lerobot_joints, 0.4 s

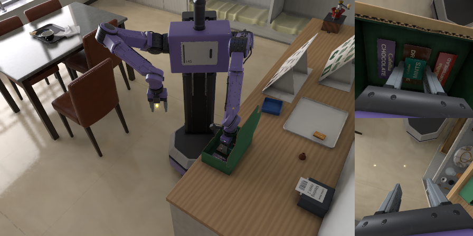R joints 142 51 38 127 -47 -79 80, 403 -212 187, 0 1 -100, 0 100 1, 59. L joints 121 -13 4 85 17 -40 75, 541 142 28, 0 0 -100, -84 54 0, 44. Torso joints 740. Base. Camera 1453 -12 1174, -70 -7 -71, -5 100 -6
{"right_j1.pos": 141.8, "right_j2.pos": 51.1, "right_j3.pos": 37.9, "right_j4.pos": 126.8, "right_j5.pos": -46.7, "right_j6.pos": -79.1, "right_j7.pos": 79.6, "right_grip.pos": 63, "left_j1.pos": 120.7, "left_j2.pos": -13.4, "left_j3.pos": 3.6, "left_j4.pos": 85.0, "left_j5.pos": 17.1, "left_j6.pos": -40.4, "left_j7.pos": 75.4, "left_grip.pos": 47, "t1.pos": 740.0, "forward.pos": 0.0, "left.pos": 0.0, "turn_left.pos": 0.0}

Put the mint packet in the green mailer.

{"right_j1.pos": 141.8, "right_j2.pos": 51.1, "right_j3.pos": 37.8, "right_j4.pos": 126.8, "right_j5.pos": -46.7, "right_j6.pos": -79.1, "right_j7.pos": 79.6, "right_grip.pos": 63, "left_j1.pos": 121.3, "left_j2.pos": -13.3, "left_j3.pos": 3.7, "left_j4.pos": 85.4, "left_j5.pos": 17.2, "left_j6.pos": -40.8, "left_j7.pos": 75.4, "left_grip.pos": 59, "t1.pos": 740.1, "forward.pos": 0.0, "left.pos": 0.0, "turn_left.pos": 0.0}
